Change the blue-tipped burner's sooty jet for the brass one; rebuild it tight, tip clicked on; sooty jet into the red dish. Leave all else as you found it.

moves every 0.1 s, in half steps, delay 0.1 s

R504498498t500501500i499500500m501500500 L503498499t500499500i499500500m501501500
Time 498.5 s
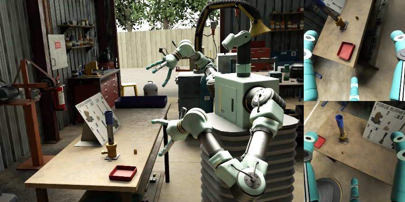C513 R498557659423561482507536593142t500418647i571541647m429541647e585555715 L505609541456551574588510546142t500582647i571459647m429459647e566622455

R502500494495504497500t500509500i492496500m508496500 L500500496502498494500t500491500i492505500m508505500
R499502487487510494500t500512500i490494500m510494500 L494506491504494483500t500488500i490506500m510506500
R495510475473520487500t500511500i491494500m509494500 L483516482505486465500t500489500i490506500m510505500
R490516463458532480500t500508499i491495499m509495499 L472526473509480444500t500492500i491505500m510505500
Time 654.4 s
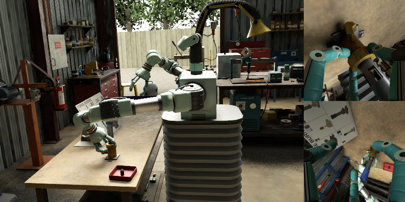C513 R464584691447584490550522417080t500452647i541524646m458524646e528556754 L428648617543582539471472592048t500537646i517490641m468478646e449577545

L503496495502488501500t500499500i494503497m501499500
L508498491500462500500t500501500i495503497m499498500e510496452
L513498487500434500500t500502500i498501499m498498500e521490419
L519498486500418500500t500503500i502499500m496499500
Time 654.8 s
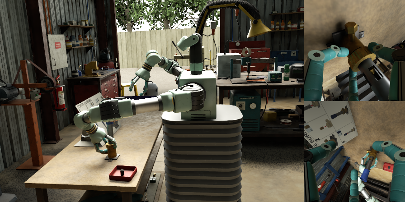C513 R463584691447584490550522417080t500452647i541524646m458524646e528556754 L428648616539582542464472589050t500539646i517490641m468476646e449577541

L519494489502418501500t500507499i514492503m493499500
L520498491502422501500t500505500i517490505
L517498496500430500500t500502500i516491504m497501500
L514496500501438498500i510494503m500503501
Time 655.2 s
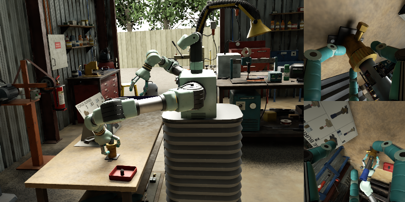C513 R464584691447584490551522417080t500452647i541524646m458524646e529555754 L430648615514582555427471562065t500545646i527484644m462475646e454573526

L515496502501444498500i506497501
L516498501501448498500e503480495
L516496501500448500500e505502489
L516498501500444500500
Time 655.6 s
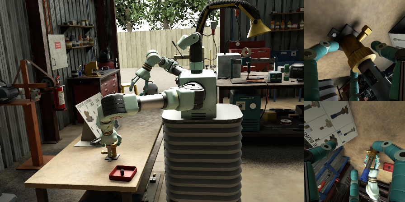C513 R463584691447584490550522417080t500452647i541524646m458524646e529555754 L432648615494582557410471532072t500545646i537479646m461477647e456567522

L515496502500440500500
L514498504502436501500
L515498507502426501500
L516496512502410501500e476538560
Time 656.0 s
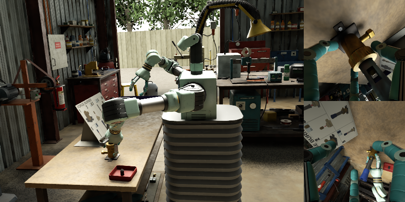C513 R464584691447584490551522417080t500452647i541524646m458524646e528556754 L434648615475583551404472499072t500544646i538478646m462478647e456573521

L515494517502408501500e461490598
L511494519502420501500e456420636
L507496514499434502500e464398641
L505496508499440502500e478434619
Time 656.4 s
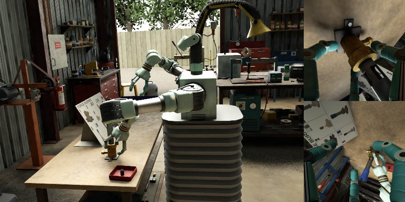C513 R463584691447584490551522417080t500452647i541524646m458524646e528556754 L436648617453582532417472451072t500544646i538478646m462478647e451573535

L506496509499432502500
L506498513500414500500
L504498519500400500500
L502498523500392500500e504518631
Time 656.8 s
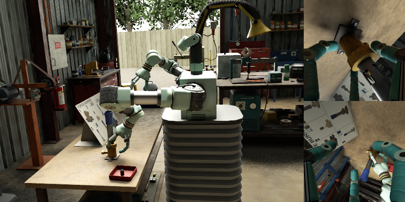C513 R464584691447584490550522417080t500452647i541524646m458524646e528556754 L436648619443582510445472421072t500544646i538478646m462478647e447565556

L499498523498390499500
L495498523498390499500
L491496518500390500500
Re497502501 L486496515500390500500e518542573
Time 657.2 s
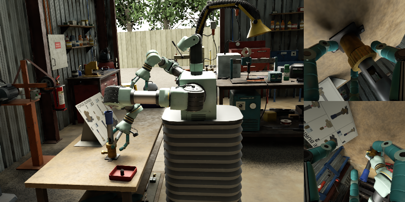C513 R464584691447584490550522417080t500452647i541524646m458524646e528556754 L435648622450582472507471404072t500544646i538478646m462478647e449569578

L487498509500410500500e515540555
L493498503500446500500e509530530
hold
hold
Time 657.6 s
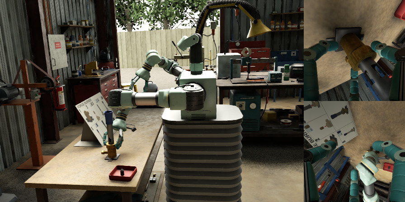C513 R463584691447584490550522417080t500452647i541524646m458524646e528556754 L433648624474582449557471423072t500544646i538478646m462478647e451575588

hold
hold
L501498498
hold
